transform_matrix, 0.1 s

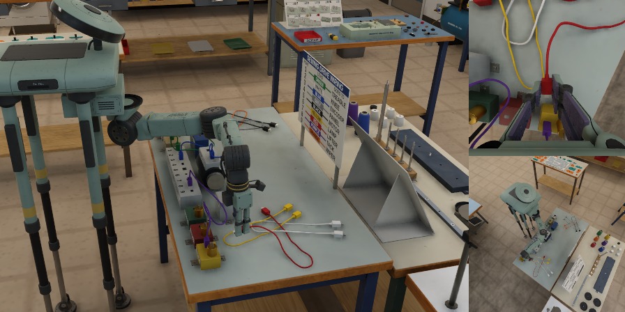R 564 -525 78, 6 2 -100, 29 -96 0, 18. Base. Camera 329 -1831 1060, 14 86 -49, 99 -16 1
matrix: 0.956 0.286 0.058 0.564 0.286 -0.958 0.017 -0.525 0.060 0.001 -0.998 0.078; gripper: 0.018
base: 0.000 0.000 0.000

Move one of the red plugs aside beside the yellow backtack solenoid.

matrix: 0.896 0.441 0.059 0.562 0.440 -0.898 0.018 -0.542 0.061 0.009 -0.998 0.071; gripper: 0.008
